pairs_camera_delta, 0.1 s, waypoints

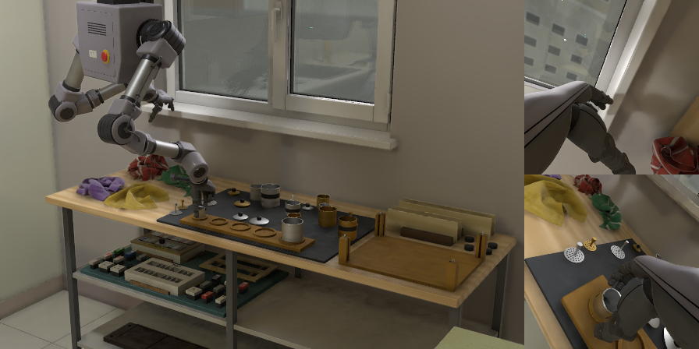R -224 129 2778, -1 96 28, 16 -28 95, 67, tips 14 6 124, 24 88 125, 5 88 125, -11 40 64, -27 37 58. L -424 -256 3262, -21 61 76, -65 49 -58, 96, tips 15 12 123, 26 -105 124, 5 -106 125, -16 -106 122, -40 -102 103. Base. Camera 970, 1 -96 -28

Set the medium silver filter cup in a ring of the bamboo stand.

R: position x=+0 y=+0 z=+0 rotation rx=+0.0 ry=+0.3 rz=-0.1 grip=+2 thumb thumb_x=+0 thumb_y=-1 thumb_z=+0 index index_x=+0 index_y=+1 index_z=+0 middle middle_x=+0 middle_y=+1 middle_z=+0 ring ring_x=+0 ring_y=+0 ring_z=+2 little little_x=+0 little_y=+0 little_z=+2 | L: position x=+0 y=-1 z=+0
